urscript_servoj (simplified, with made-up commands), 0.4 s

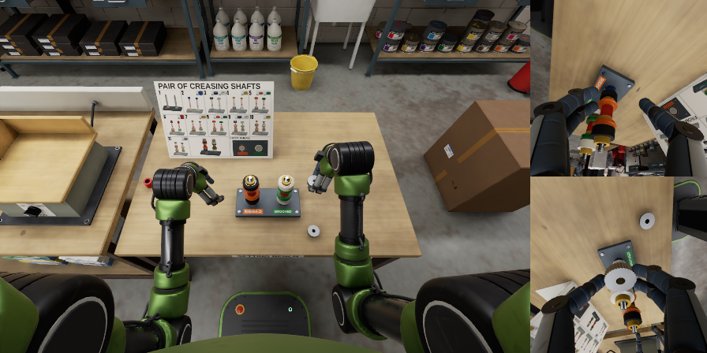R joints -5 1 130 -2 -91 -160, 483 -161 212, 2 21 -98, -98 20 2, 35, tips 0 -25 144, 12 26 146, -12 28 146. L joints -2 -9 131 -2 -78 -146, 471 168 171, 15 -33 -93, 90 43 -1, 57, tips 0 38 146, 12 -36 147, -12 -36 147. Torso joints 706. Base. Head 0 58. Camera 101 0 857, 52 0 -85, 0 -100 0
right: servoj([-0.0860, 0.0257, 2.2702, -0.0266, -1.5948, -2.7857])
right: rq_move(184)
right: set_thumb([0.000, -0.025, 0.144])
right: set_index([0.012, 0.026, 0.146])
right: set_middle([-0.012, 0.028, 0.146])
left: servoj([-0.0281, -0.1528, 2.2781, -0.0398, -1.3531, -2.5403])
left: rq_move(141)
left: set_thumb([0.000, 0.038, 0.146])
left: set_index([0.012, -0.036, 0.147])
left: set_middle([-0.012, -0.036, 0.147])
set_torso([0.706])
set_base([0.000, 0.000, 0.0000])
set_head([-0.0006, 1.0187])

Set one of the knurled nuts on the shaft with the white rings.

right: servoj([-0.2688, 0.1502, 2.2086, -0.0325, -1.6566, -2.7740])
right: rq_move(214)
right: set_thumb([0.000, -0.007, 0.138])
right: set_index([0.012, 0.012, 0.142])
right: set_middle([-0.012, 0.011, 0.142])
left: servoj([-0.0281, -0.1541, 2.2797, -0.0395, -1.3531, -2.5402])
left: rq_move(140)
set_base([0.000, 0.000, -0.0001])
